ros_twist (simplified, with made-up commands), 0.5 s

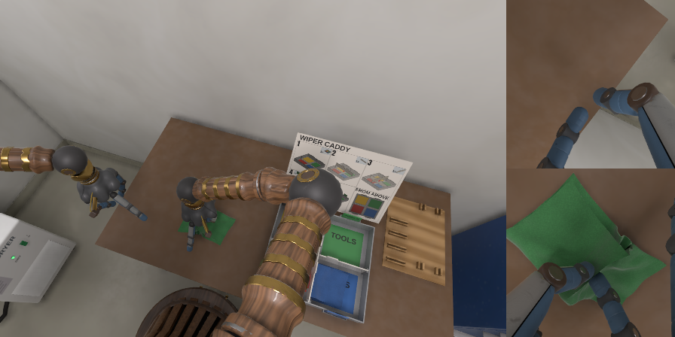R 514 27 55, 0 1 -100, 5 100 1, 0, tips 0 -7 179, 124 0 174, 0 11 180, -124 0 174. L 456 334 168, 0 0 -100, -97 24 0, 16, tips 0 18 179, 146 0 158, 0 -18 179, -146 0 157. Base. Camera 257 -259 1090, 45 15 -88, 31 -95 0

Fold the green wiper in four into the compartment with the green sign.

right_twist: {linear: {x: -0.001, y: 0.000, z: 0.005}, angular: {x: 0.00, y: 0.00, z: 0.00}}
right_gripper: {position: 0.000}
right_thumb: {thumb_x: 0.000, thumb_y: 0.000, thumb_z: 0.000}
right_index: {index_x: 0.000, index_y: 0.000, index_z: 0.000}
right_middle: {middle_x: 0.000, middle_y: 0.000, middle_z: 0.000}
right_ring: {ring_x: 0.000, ring_y: 0.000, ring_z: 0.000}
left_twist: {linear: {x: 0.000, y: 0.000, z: 0.000}, angular: {x: 0.00, y: 0.00, z: 0.00}}
left_gripper: {position: 0.016}
left_thumb: {thumb_x: 0.000, thumb_y: 0.000, thumb_z: 0.000}
left_index: {index_x: 0.000, index_y: 0.000, index_z: 0.000}
left_middle: {middle_x: 0.000, middle_y: 0.000, middle_z: 0.000}
left_ring: {ring_x: 0.000, ring_y: 0.000, ring_z: 0.000}
cmd_vel: {linear: {x: 0.000, y: 0.000}, angular: {z: 0.000}}
